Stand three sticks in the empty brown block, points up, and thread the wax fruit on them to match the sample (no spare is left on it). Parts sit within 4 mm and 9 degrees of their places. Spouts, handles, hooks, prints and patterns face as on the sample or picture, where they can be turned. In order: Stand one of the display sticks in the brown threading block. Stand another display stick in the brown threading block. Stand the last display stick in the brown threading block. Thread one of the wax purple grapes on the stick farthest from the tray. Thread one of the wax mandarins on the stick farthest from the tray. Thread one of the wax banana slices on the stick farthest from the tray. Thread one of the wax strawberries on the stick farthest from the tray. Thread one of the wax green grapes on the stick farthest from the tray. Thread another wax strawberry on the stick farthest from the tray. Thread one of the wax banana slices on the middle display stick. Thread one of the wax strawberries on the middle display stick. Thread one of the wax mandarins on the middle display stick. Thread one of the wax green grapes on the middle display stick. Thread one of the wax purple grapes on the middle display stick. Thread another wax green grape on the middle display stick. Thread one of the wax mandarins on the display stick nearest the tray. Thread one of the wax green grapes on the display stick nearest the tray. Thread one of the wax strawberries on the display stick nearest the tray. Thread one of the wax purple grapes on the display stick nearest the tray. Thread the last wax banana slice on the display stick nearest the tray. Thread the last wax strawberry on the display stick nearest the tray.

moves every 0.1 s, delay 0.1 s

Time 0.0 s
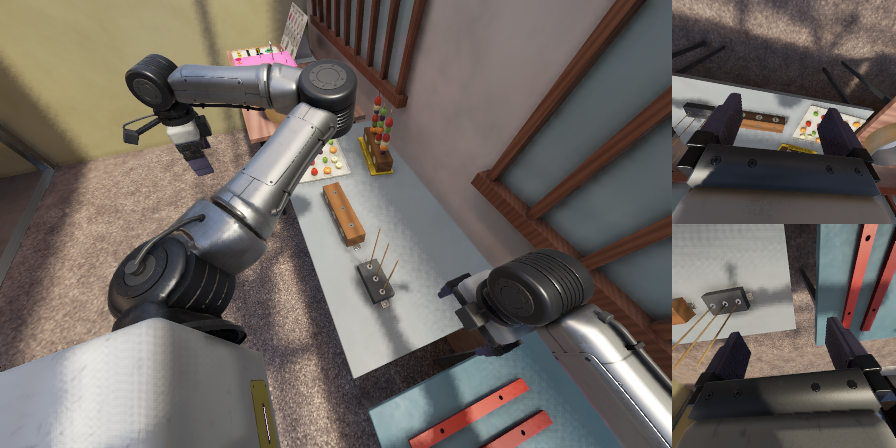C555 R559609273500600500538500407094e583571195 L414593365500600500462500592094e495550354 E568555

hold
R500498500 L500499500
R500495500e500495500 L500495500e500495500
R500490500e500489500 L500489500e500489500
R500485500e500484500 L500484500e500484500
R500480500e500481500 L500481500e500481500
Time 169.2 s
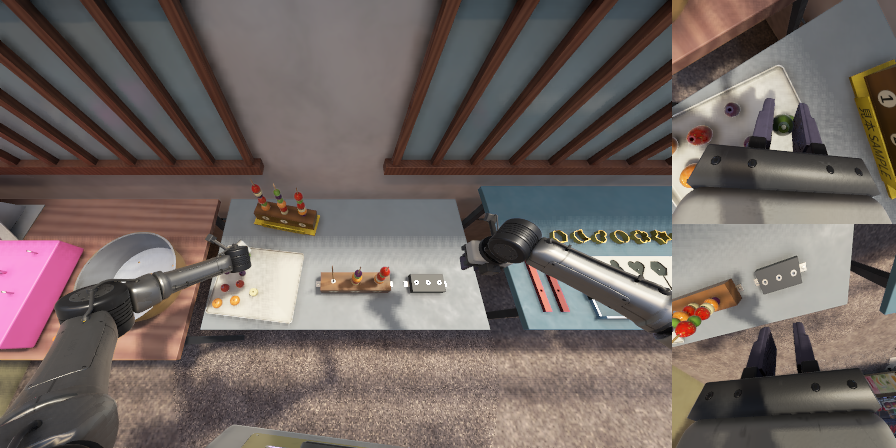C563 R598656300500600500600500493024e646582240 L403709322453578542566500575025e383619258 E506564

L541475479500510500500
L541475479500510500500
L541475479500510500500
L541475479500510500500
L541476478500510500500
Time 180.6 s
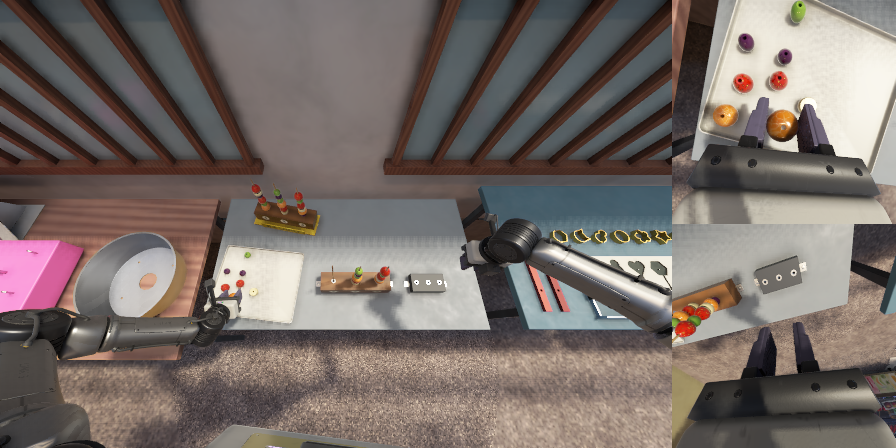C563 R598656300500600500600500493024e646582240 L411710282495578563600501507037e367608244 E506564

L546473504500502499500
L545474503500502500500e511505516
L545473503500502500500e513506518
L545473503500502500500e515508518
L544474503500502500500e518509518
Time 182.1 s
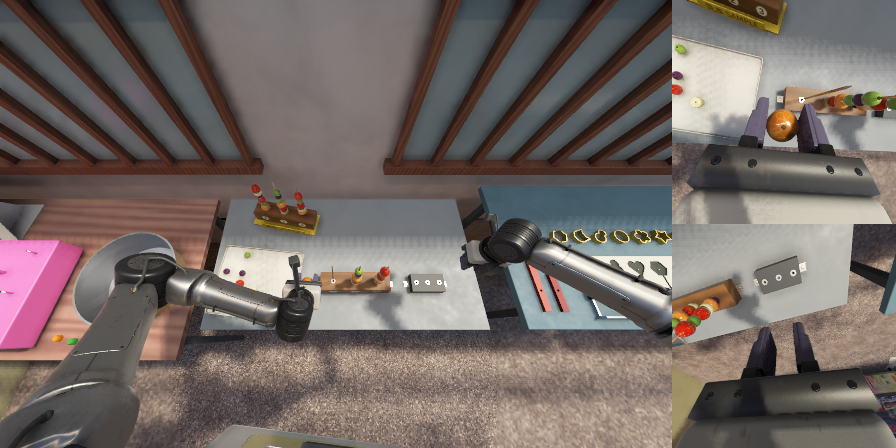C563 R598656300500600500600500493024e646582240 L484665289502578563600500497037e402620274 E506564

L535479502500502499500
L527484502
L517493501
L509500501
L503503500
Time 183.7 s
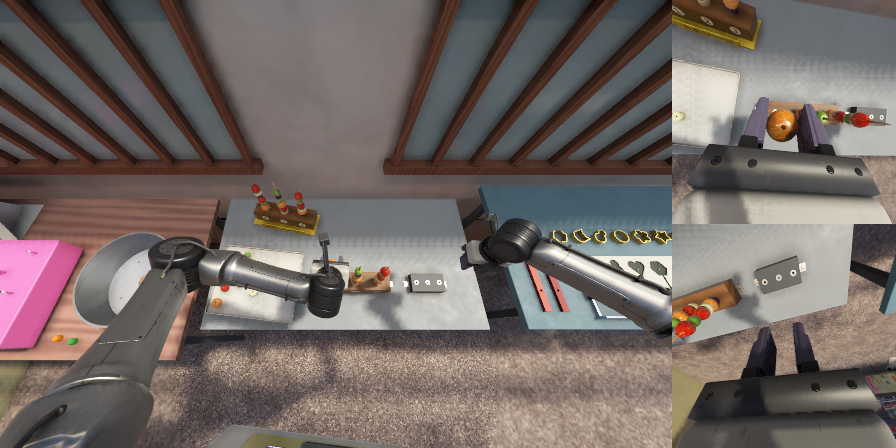C563 R598656300500600500600500493024e646582240 L500659301504578563600500494037e418619284 E506564

L500509500
L500517500
L500527500
L500537499
L501545499
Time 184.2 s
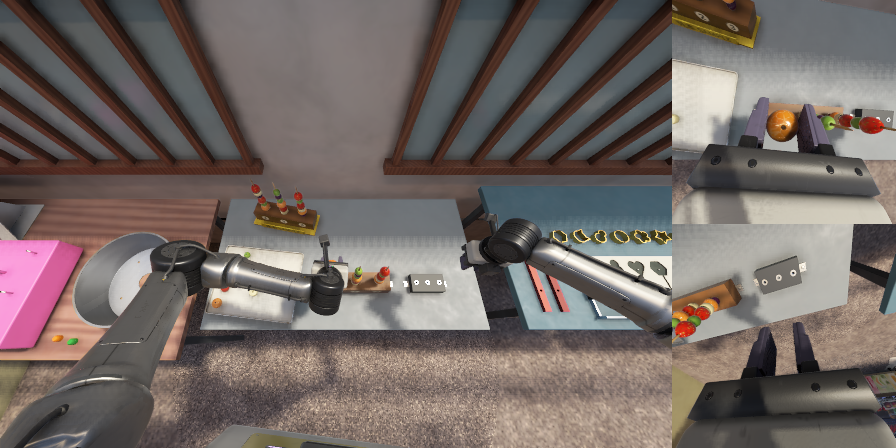C563 R598656300500600500600500493024e646582240 L500667302504578563600500495037e417621282 E506564

L501549499
L501549499
L500549499
L500549499
L500547499
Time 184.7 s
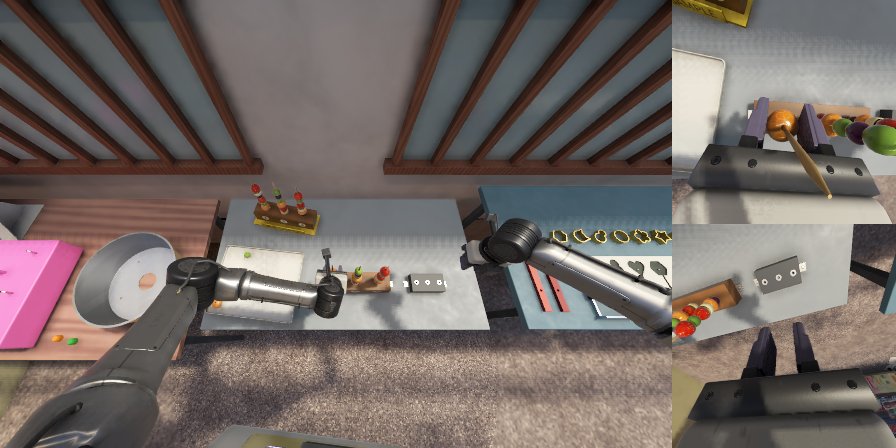C563 R598656300500600500600500493024e646582240 L500693302504578563600500495037e421630275 E506564

L500543499
L500532499
L500519499
L500508500
L500502500
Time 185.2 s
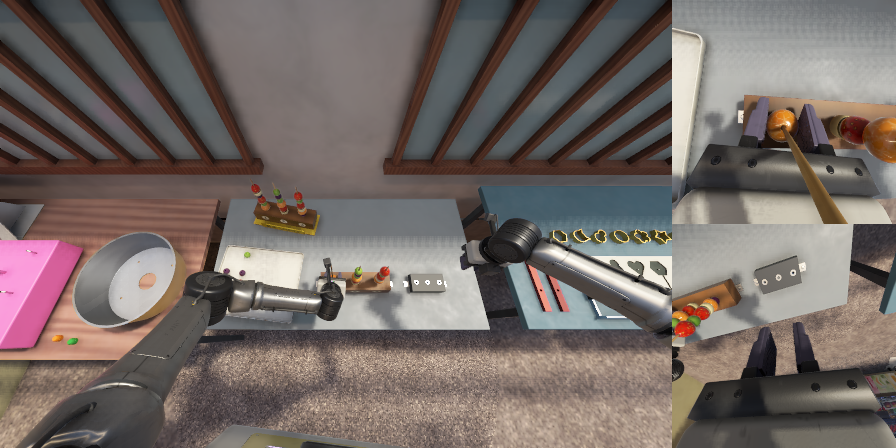C563 R598656300500600500600500493024e646582240 L500713301504578563600500494037e427637269 E506564

L500500500
hold
L500500500500500501511
hold
L500500500500500500500
hold
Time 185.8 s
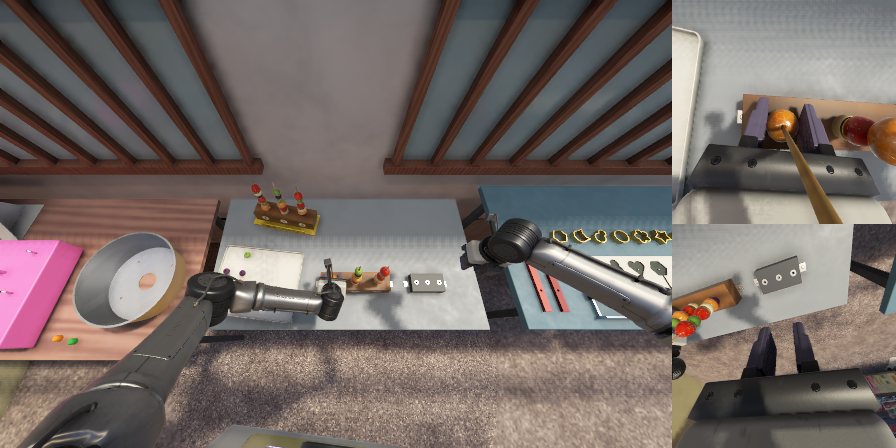C563 R598656300500600500600500493024e646582240 L500714301503578563600500494037e428638269 E506564

hold
hold
L500499499
L499498491e498499500
L497498481e496501497
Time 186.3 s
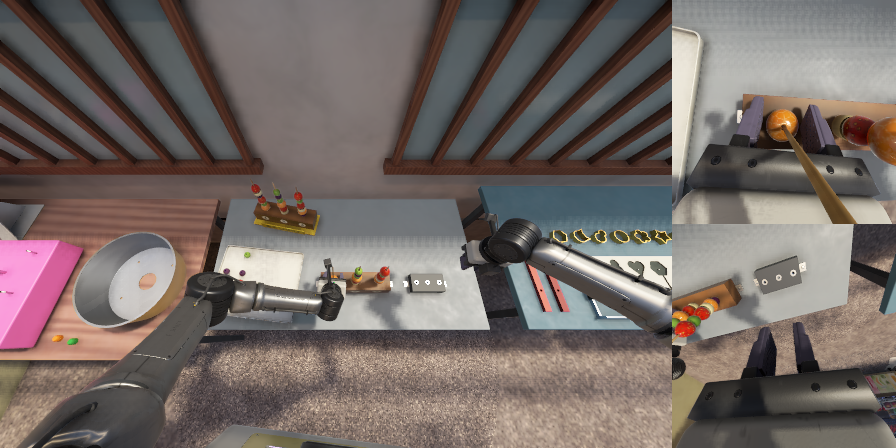C563 R598656300500600500600500493024e646582240 L500713301504578563600500494048e428638269 E506564

L494497469
L489497462500500500487
L477497469500499500500
L463498483500498500500
L453500500500498500500
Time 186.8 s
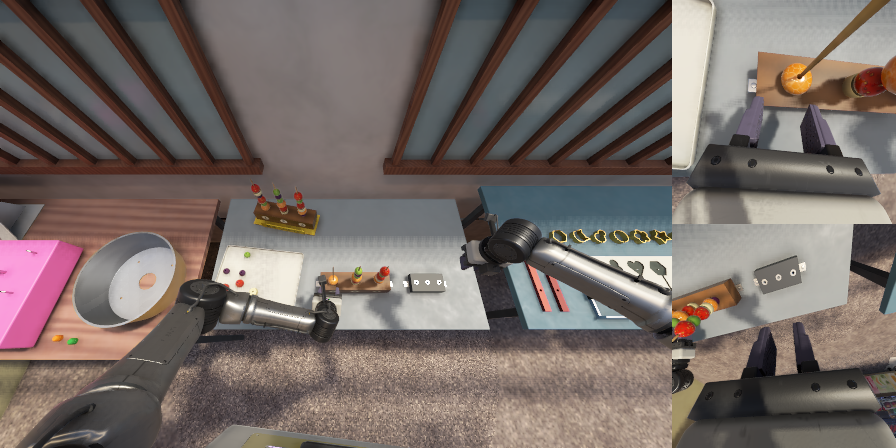C563 R598656300500600500600500493024e646582240 L495712286503578563600500495048e421639264 E506564

L449501511500498500500
L449501520500498500500
L451501525500498500500e466478503
L452501528500498500500e470478504
L453501529500498500500e472479502
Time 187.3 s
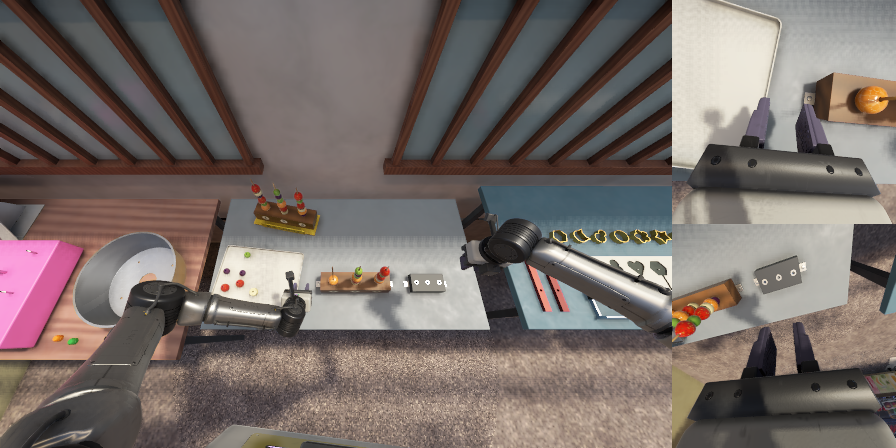C563 R598656300500600500600500493024e646582240 L468712291501578563600500498035e400631262 E506564

L454501529500498500500e475480500
L454500529500498500500
L454501530500498500500
L454501530500497500500
L454501529
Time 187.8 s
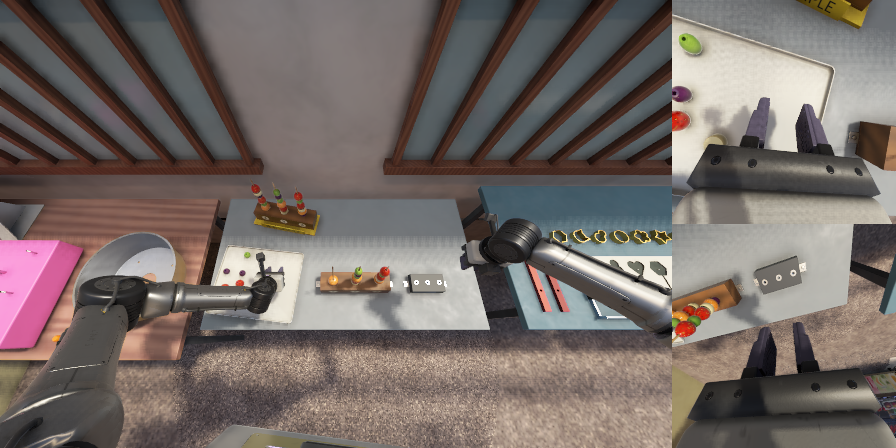C563 R598656300500600500600500493024e646582240 L442713306499578563600500502035e387620262 E506564

L454500529500498500500
L454500530500498500500
L455501529500498500500
L461503525500498501500
L470504519
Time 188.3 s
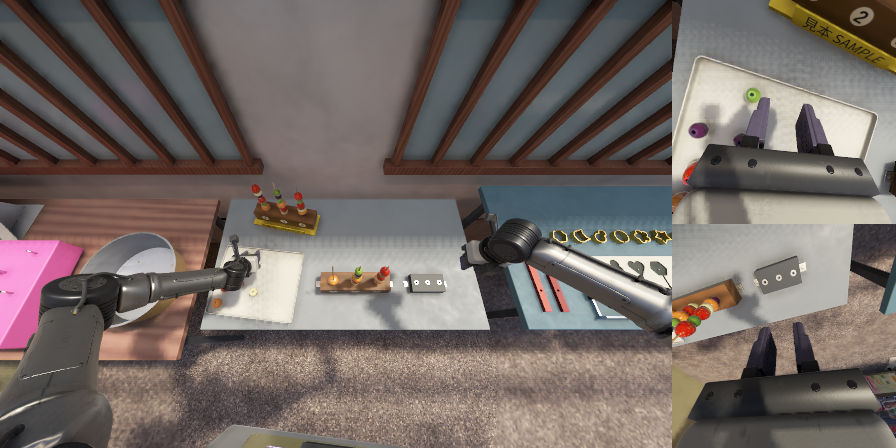C563 R598656300500600500600500493024e646582240 L417713322496578563600500506035e380613261 E506564

L482507512500499500500
L491508506
L497507501
L499504500
hold
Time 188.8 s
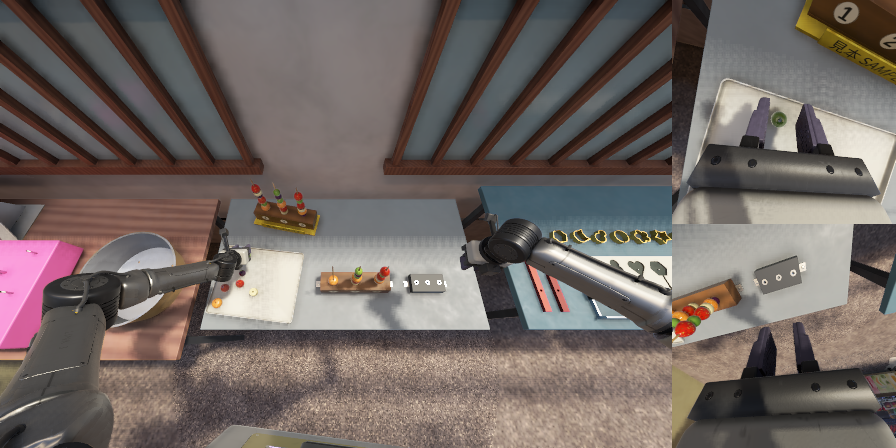C563 R598656300500600500600500493024e646582240 L407716327495578562600500508035e381614261 E506564

hold
hold
L500507500
L500514501e510509503
L500520501
L500522501
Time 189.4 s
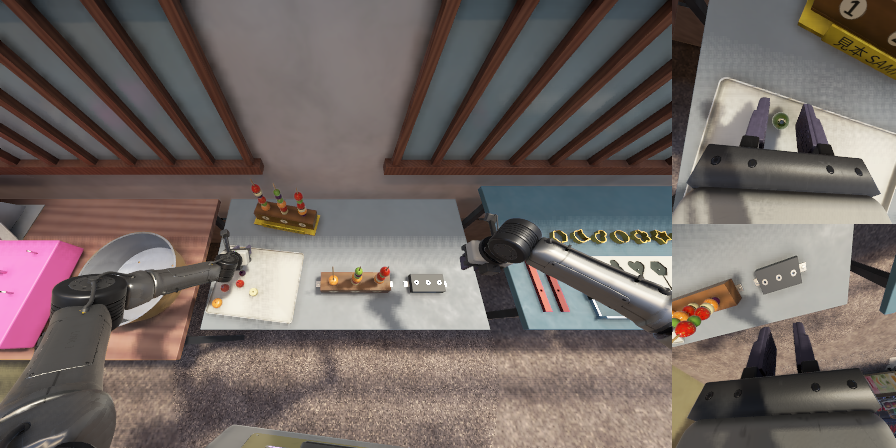C563 R598656300500600500600500493024e646582240 L407720328495578562600500508035e383616262 E506564

L500519499
L500513499
hold
L500501500
hold
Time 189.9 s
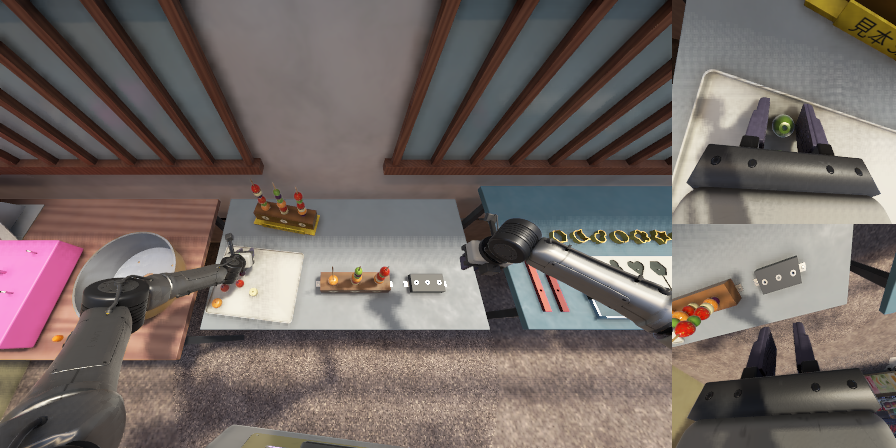C563 R598656300500600500600500493024e646582240 L407728328495578563600500508035e389622261 E506564

L500500500500500500486
hold
hold
hold
hold
hold
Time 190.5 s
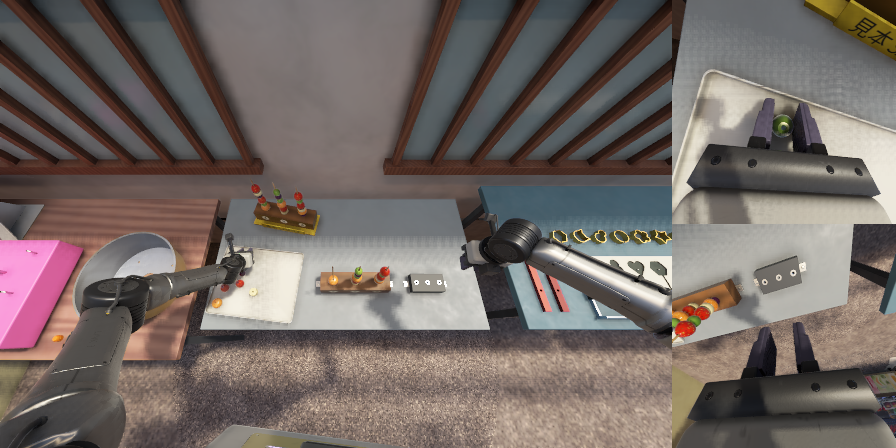C563 R598656300500600500600500493024e646582240 L407728328495578563600500508025e389622261 E506564

hold
L500500500500500500495
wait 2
L500491500
L501480500
L504468498
L511461496
L523463490500501500500
L534469484500502500500
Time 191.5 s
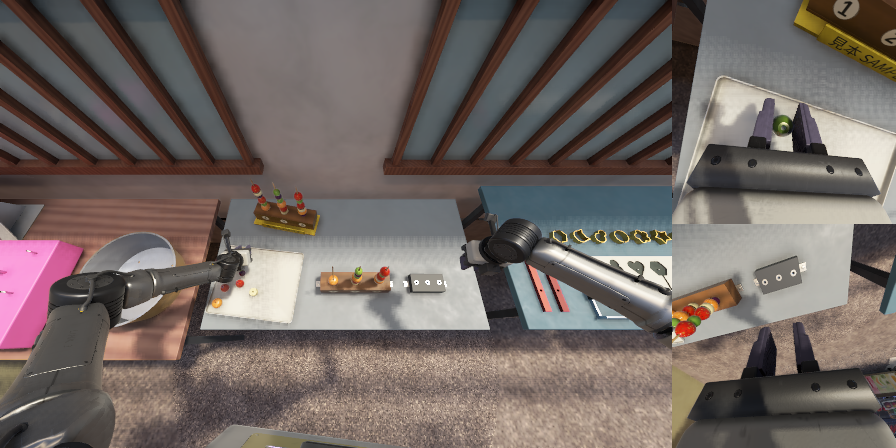C563 R598656300500600500600500493024e646582240 L409715327495578563600500508025e381613262 E506564

L541473480500502500500
L542474480500502500500
L543473481500502500500
L543474481500502500500e505497508
L543474481500502499500e508499510
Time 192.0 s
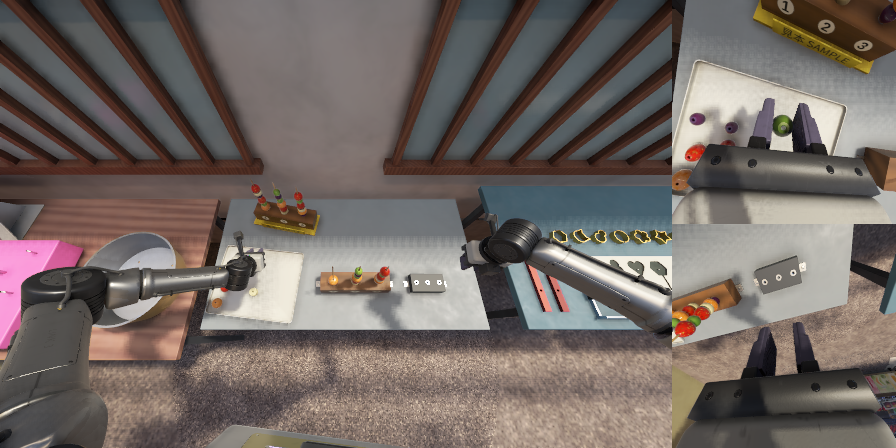C563 R598656300500600500600500493024e646582240 L430699317497578563600501505025e378608263 E506564

L542474481500502499500e510501510
L541475480500502500500
L542474480500502500500
R500500500 L542474480500502500500
L542474481500502500500
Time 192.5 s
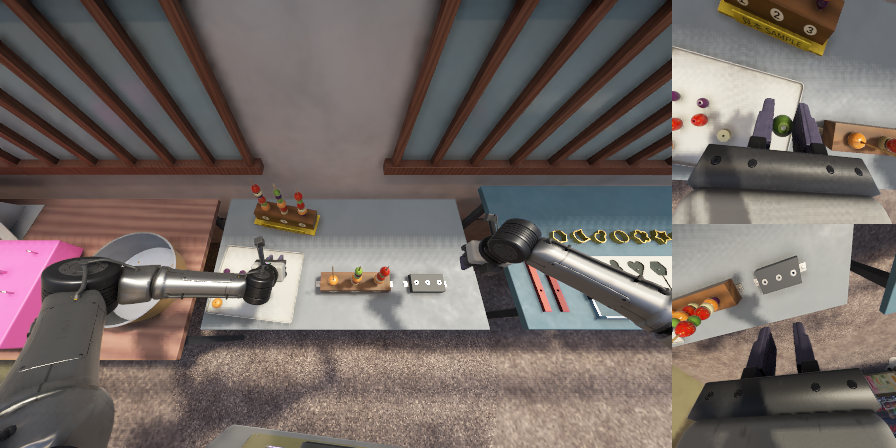C563 R598656300500600500600500493024e646582240 L454685307499578563600500501025e384609269 E506564

L542474481500502500500
L542474481
L542474481500502500500e533509518
L542474481500502500500
L542474482500502500500
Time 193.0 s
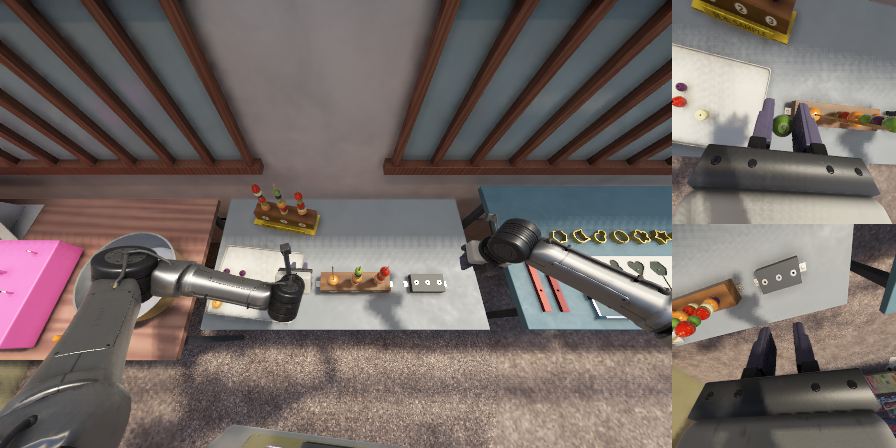C563 R598656300500600500600500493024e646582240 L477671297502578563600500497025e398614277 E506564

L542474484
L536478488500501500500
L528483493500501500500
L517491497500501500500
L510499499
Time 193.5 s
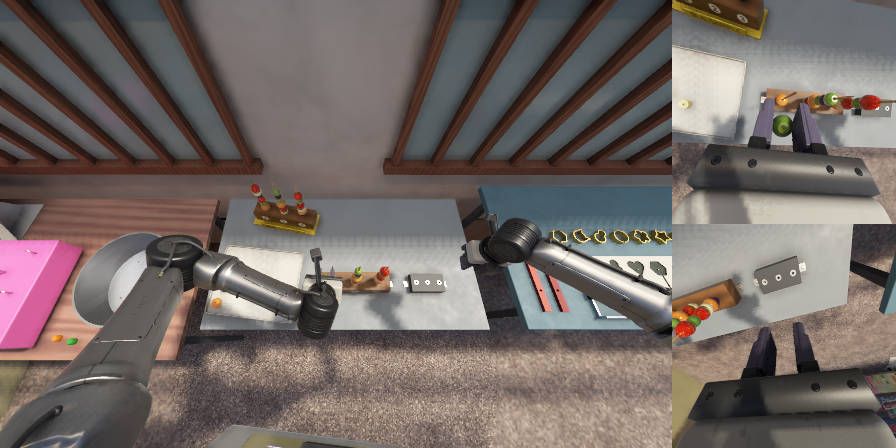C563 R598656300500600500600500493024e646582240 L497658290503578563600500495025e417618285 E506564

L504503500
L501503500
hold
hold
hold
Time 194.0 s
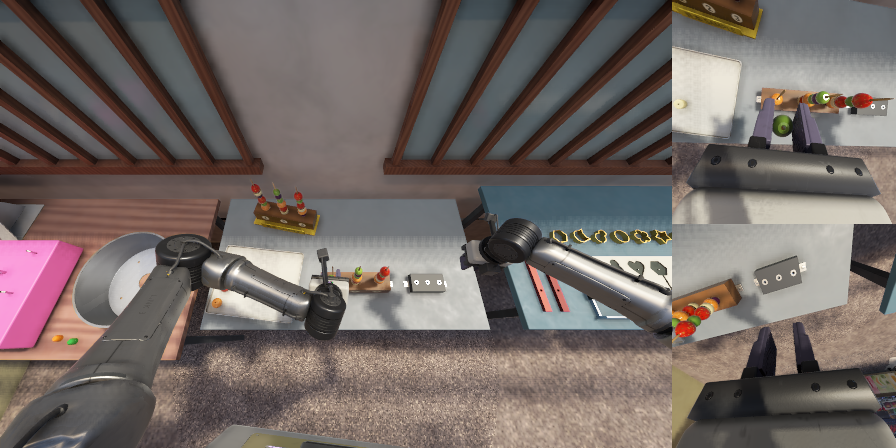C563 R598656300500600500600500493024e646582240 L500658290503578563600500495025e420618285 E506564

L500501508
L501501516
L502500522
L502501523
L502502518
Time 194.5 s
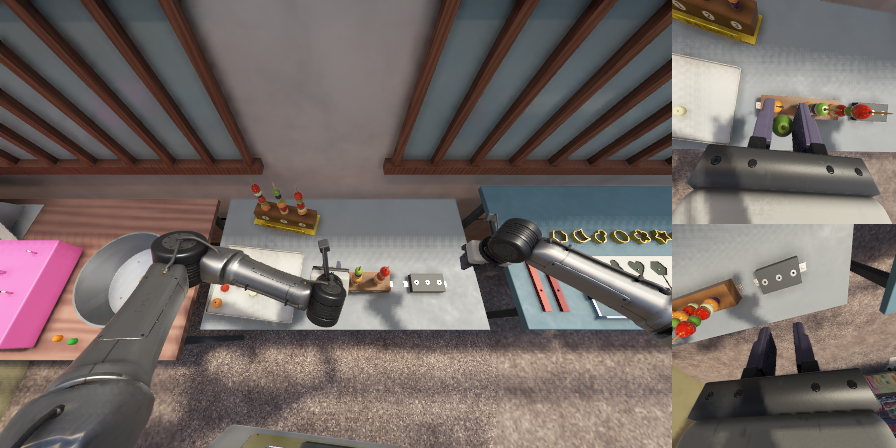C563 R598656300500600500600500493024e646582240 L500658297503578563600500495025e419616286 E506564

L501503510
L500505504
L500507501
L500513500
L500520500
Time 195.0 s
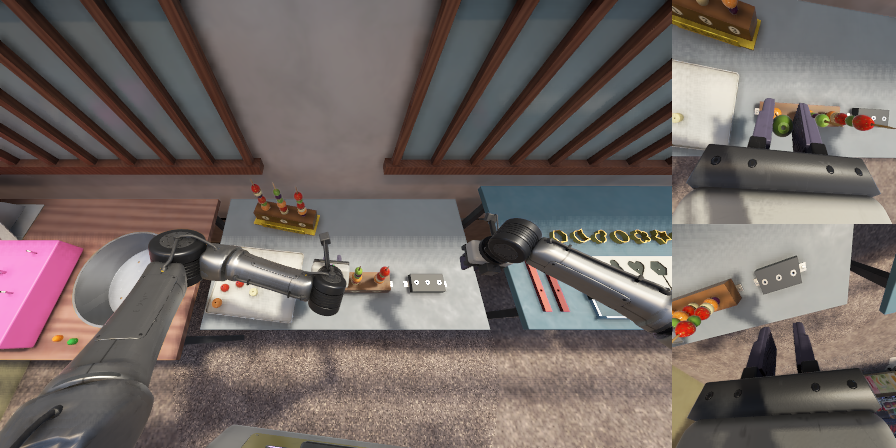C563 R598656300500600500600500493024e646582240 L500661301503578563600500494025e419615286 E506564

L501530499
L500538500
L500544499
L500545499
L500546499
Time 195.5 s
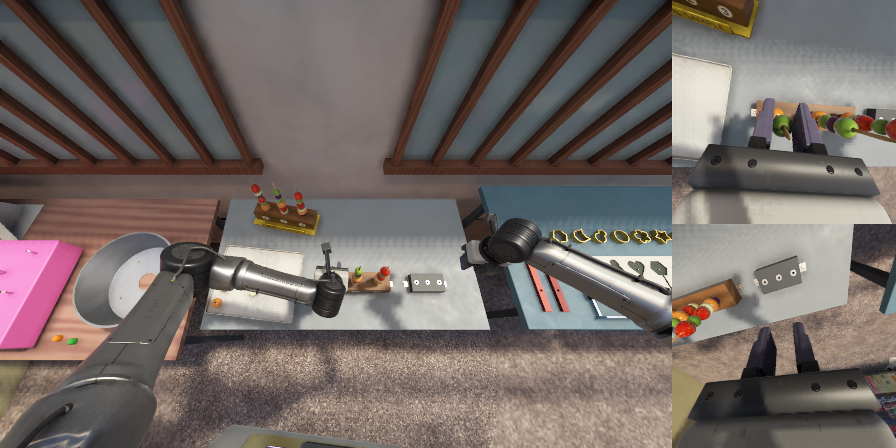C563 R598656300500600500600500493024e646582240 L500681301503578563600500495025e420622282 E506564

L500545500
L500543500
L500538500
L500527499e508508494
L499517499e505503497
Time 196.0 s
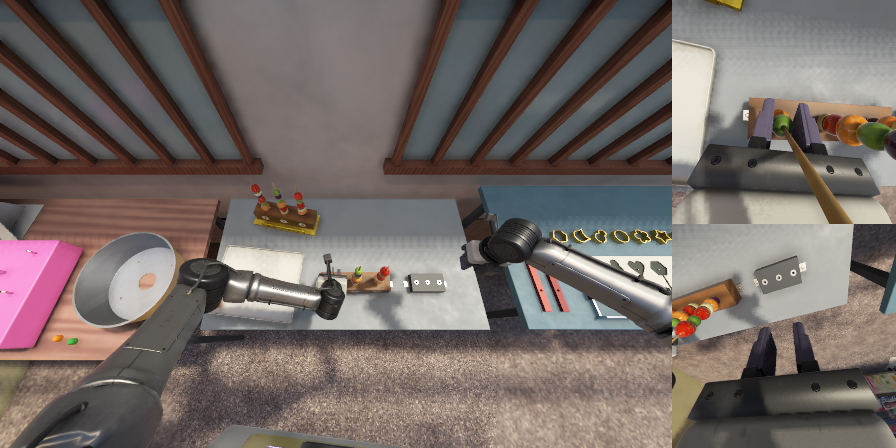C563 R598656300500600500600500493024e646582240 L501704301503578563600500494025e425631275 E506564

L499508500
hold
hold
hold
hold
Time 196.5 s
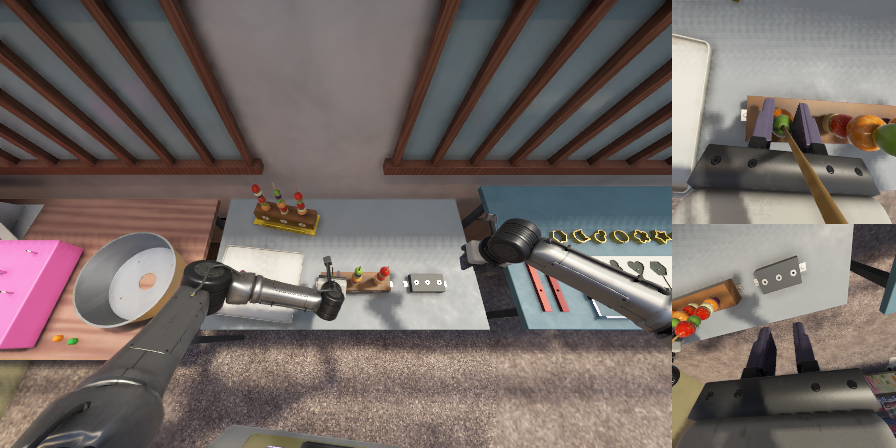C563 R598656300500600500600500493024e646582240 L500707301504578563600500494025e427632274 E506564

hold
hold
L500500500500500500511
hold
hold
hold
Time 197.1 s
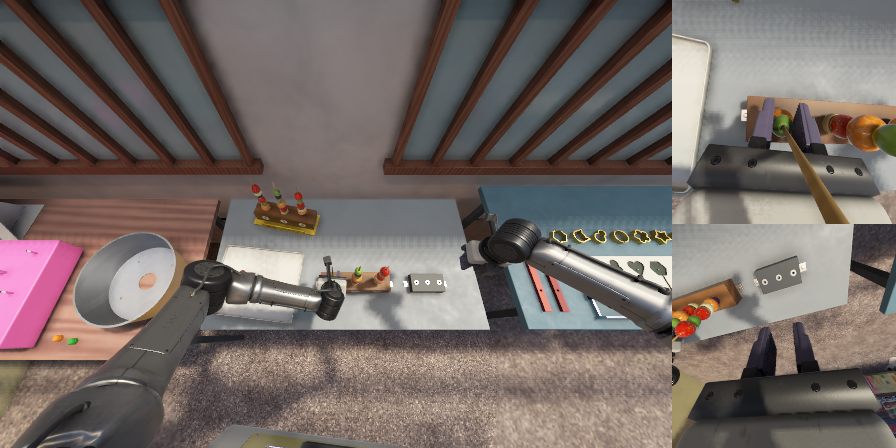C563 R598656300500600500600500493024e646582240 L500707301504578563600500494025e427632274 E506564

hold
hold
hold
L500499493
L499498484
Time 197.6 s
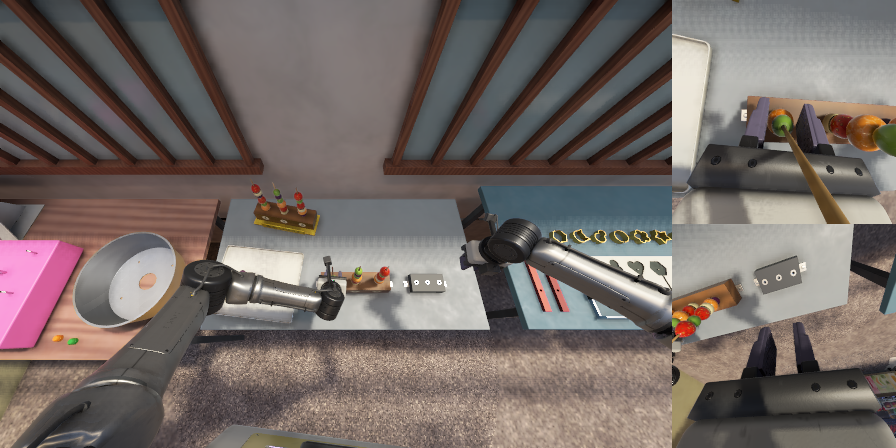C563 R598656300500600500600500493024e646582240 L500707301503578563600500494036e427632274 E506564

L496497473
L493496465500500500507
L483498471
L472501483500498500500
L461502497500497500500
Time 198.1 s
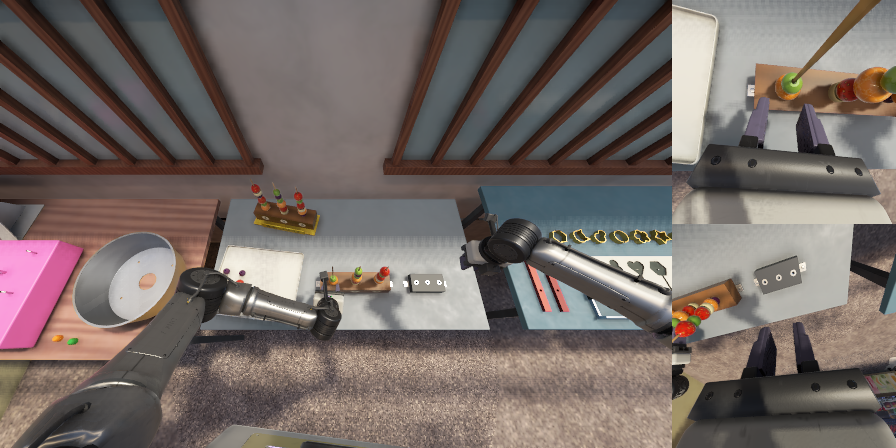C563 R598656300500600500600500493024e646582240 L497705287504578563600500494040e422635270 E506564

L453504504500497500500
L449505508500497500500e462485497
L448505509500497500500
L449504511500497500500
L449504509500497500500
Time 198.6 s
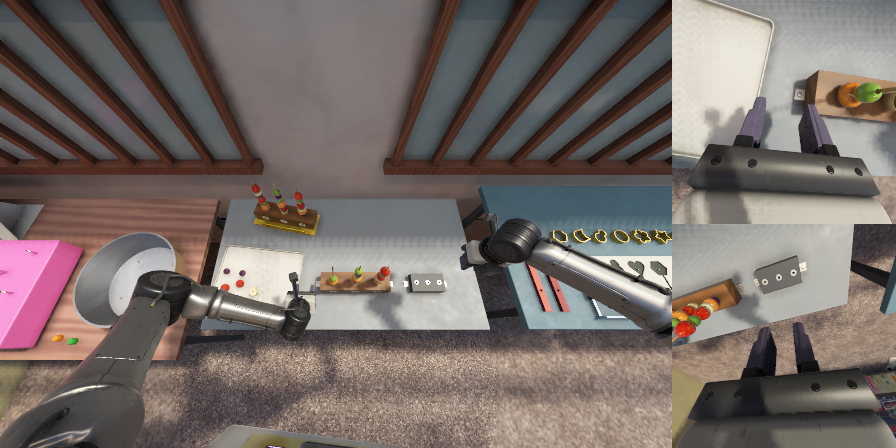C563 R598656300500600500600500493024e646582240 L472707288500578563600500500043e403629267 E506564

L449504509500496500500
L448505509500496501500
L449505509500497500500e472481491
L449505509500497500500e474481491
L448504510500496500500e476482489
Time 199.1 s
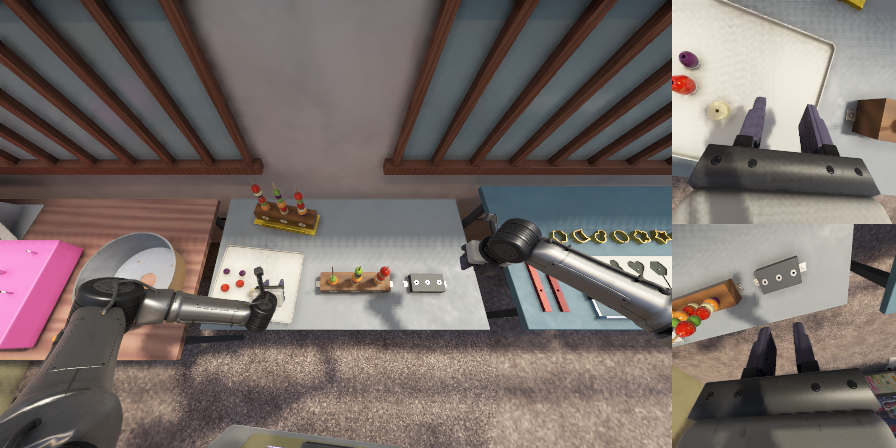C563 R598656300500600500600500493024e646582240 L444710292496578563600500506043e385619260 E506564

L448504509500496500500e478483488
L449505509500497500500
L451505509500497500500
L457506507500497500500
L466507505
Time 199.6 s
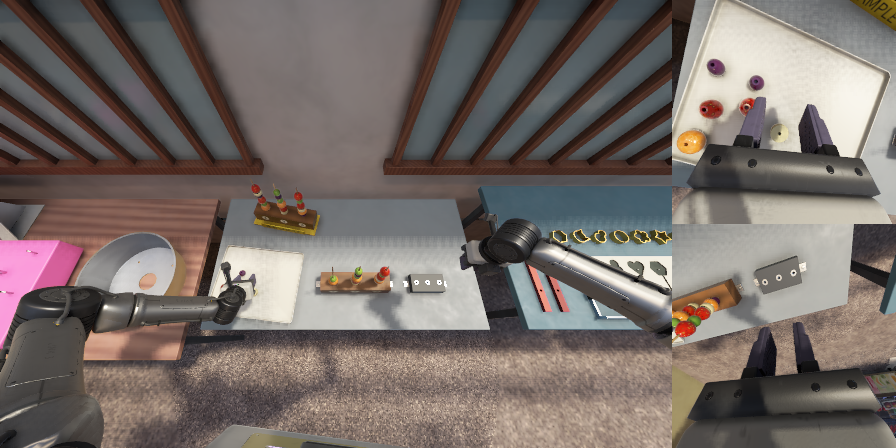C563 R598656300500600500600500493024e646582240 L416712297492578562599500513043e374610254 E506564

L479508503500499500500
L490508502500499501500
L497507501
L500505500
hold
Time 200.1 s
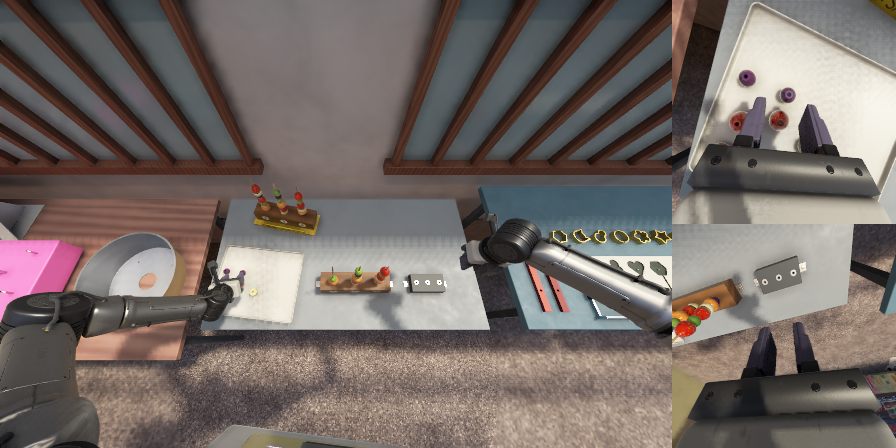C563 R598656300500600500600500493024e646582240 L405716298491578562599500515043e372610251 E506564

hold
L500507500
L500514500
L501520500
L500521500
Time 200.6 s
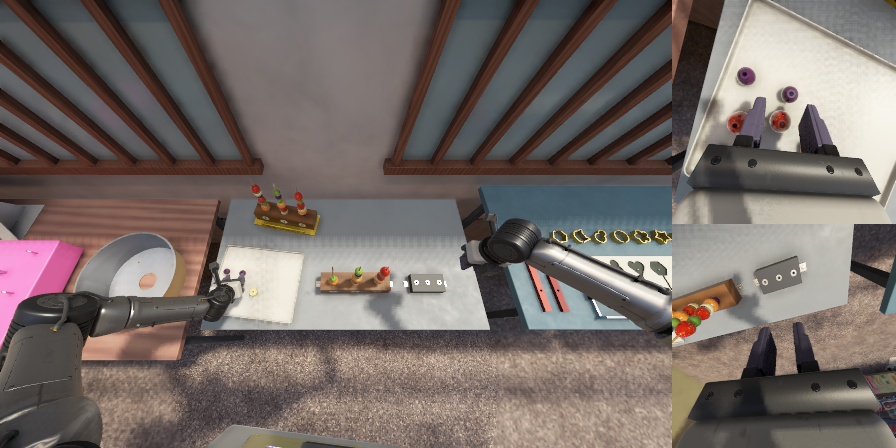C563 R598656300500600500600500493024e646582240 L405720298490578562599500515043e374613252 E506564

L500518500e511512503
L500512500
L500506500
hold
hold
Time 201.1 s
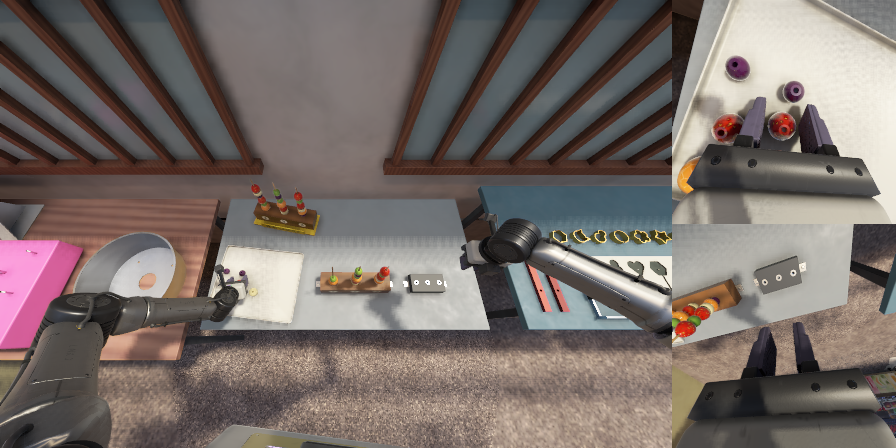C563 R598656300500600500600500493024e646582240 L405728298490578562599500515043e379618252 E506564

L500499500500500500486
hold
hold
hold
hold
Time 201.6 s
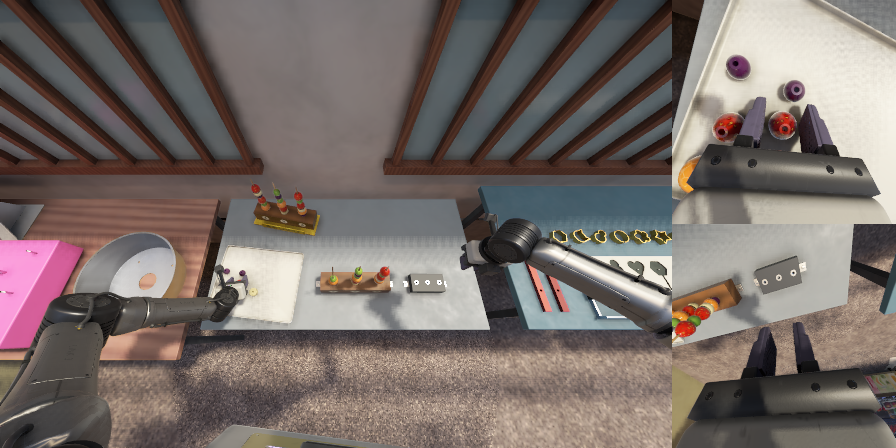C563 R598656300500600500600500493024e646582240 L405728298490578562599500515043e378618252 E506564

hold
hold
hold
L500492500500500500496
L501481500
L504469500
